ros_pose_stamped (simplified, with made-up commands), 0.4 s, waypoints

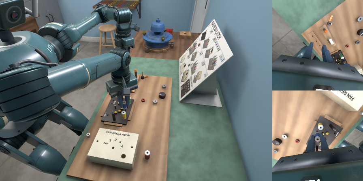R 406 24 80, 0 0 -100, -76 -64 -1, 17. L 353 280 142, 0 -1 -100, 68 -73 1, 30. Base. Camera 560 -424 548, -17 74 -65, 98 20 -3
right_pose: {position: {x: 0.4063, y: 0.0237, z: 0.0800}, orientation: {x: -0.907, y: 0.422, z: 0.000, w: 0.003}}
right_gripper: {position: 0.0169}
left_pose: {position: {x: 0.3529, y: 0.2803, z: 0.1420}, orientation: {x: 0.931, y: 0.365, z: -0.001, w: 0.004}}
left_gripper: {position: 0.0301}
base: {forward: 0.0000, left: 0.0000, turn_left: 0.000}

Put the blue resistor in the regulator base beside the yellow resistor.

right_pose: {position: {x: 0.4081, y: 0.0249, z: 0.0756}, orientation: {x: -0.907, y: 0.422, z: 0.000, w: 0.005}}
right_gripper: {position: 0.0139}
left_pose: {position: {x: 0.3527, y: 0.2803, z: 0.1420}, orientation: {x: 0.931, y: 0.365, z: -0.001, w: 0.004}}
base: {forward: -0.0002, left: 0.0000, turn_left: 0.000}
